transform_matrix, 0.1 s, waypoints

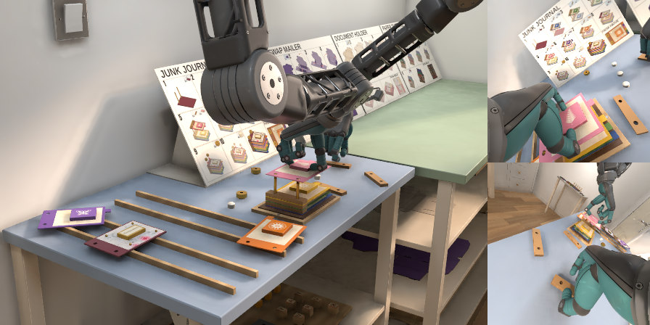R 270 -326 17, -1 1 -100, -42 91 1, 17, tips 17 24 106, 17 69 108, 7 44 74, -10 40 66. L 150 -68 77, 1 0 -100, -96 -28 0, 25, tips 16 -19 107, 16 -74 108, 6 -44 63, -10 -43 56. Base. Camera -704 787 496, 74 -60 -32, -63 -78 0
right matrix: -0.909 -0.417 -0.005 0.270 -0.417 0.909 0.005 -0.326 0.003 0.007 -1.000 0.017; gripper: 0.017; thumb: 0.017 0.024 0.106; index: 0.017 0.069 0.108; middle: 0.007 0.044 0.074; ring: -0.010 0.040 0.066
left matrix: 0.282 -0.959 0.005 0.150 -0.959 -0.282 -0.004 -0.068 0.005 -0.004 -1.000 0.077; gripper: 0.025; thumb: 0.016 -0.019 0.107; index: 0.016 -0.074 0.108; middle: 0.006 -0.044 0.063; ring: -0.010 -0.043 0.056
base: 0.000 0.000 0.000

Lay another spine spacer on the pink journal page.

right matrix: -0.909 -0.417 -0.005 0.270 -0.417 0.909 0.005 -0.326 0.003 0.007 -1.000 0.003; gripper: 0.018; index: 0.017 0.070 0.108; middle: 0.007 0.043 0.073; ring: -0.010 0.040 0.065
left matrix: 0.273 -0.962 0.006 0.150 -0.962 -0.273 -0.003 -0.068 0.004 -0.005 -1.000 0.052; gripper: 0.010; thumb: 0.017 -0.023 0.106; index: 0.017 -0.069 0.106
